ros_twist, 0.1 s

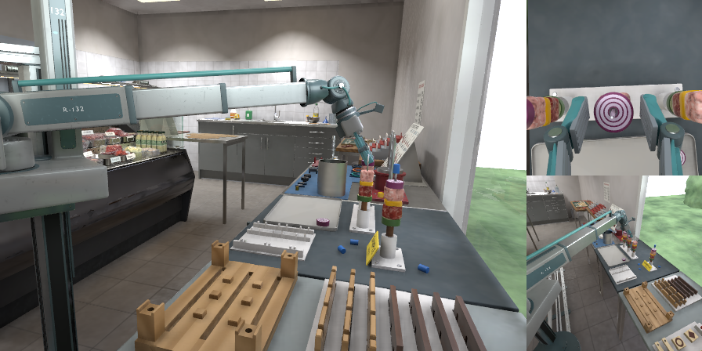R 555 844 1013, 43 25 -87, 50 -87 0, 49. Base. Camera 1110 -117 1167, -71 67 -20, 68 73 3

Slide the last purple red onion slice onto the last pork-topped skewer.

twist: {linear: {x: -0.118, y: -0.064, z: 0.010}, angular: {x: 0.00, y: 0.00, z: 0.00}}
gripper: {position: 0.049}
cmd_vel: {linear: {x: 0.000, y: 0.000}, angular: {z: 0.00}}
